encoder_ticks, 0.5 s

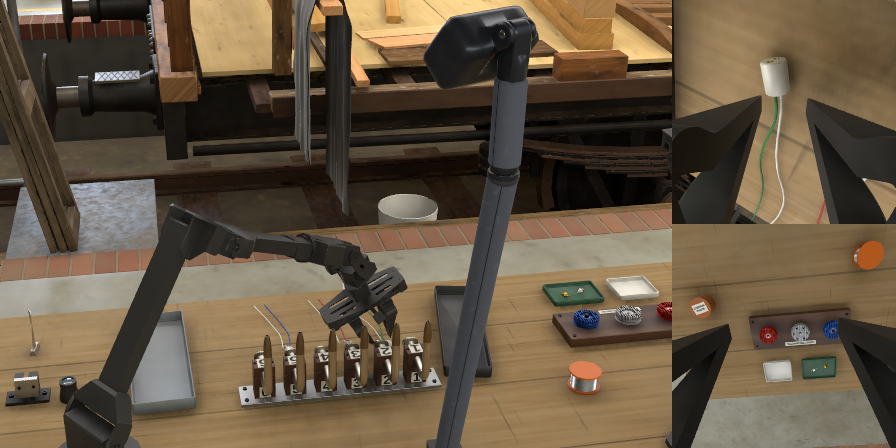R joints 0 -19 90 0 110 -1, 300 -470 323, -3 0 -100, -3 100 0, 66. L joints 50 35 80 5 41 62, 421 20 27, 22 -35 -91, -22 89 -39, 28. Camera -1116 296 981, 90 -12 -43, -13 -99 1
2048,1837,3072,2047,3300,2031,66,2618,2449,2955,2105,2516,2758,28

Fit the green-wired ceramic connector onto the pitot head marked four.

2048,1837,3072,2047,3300,2031,66,2590,2402,3060,2279,2394,2658,27
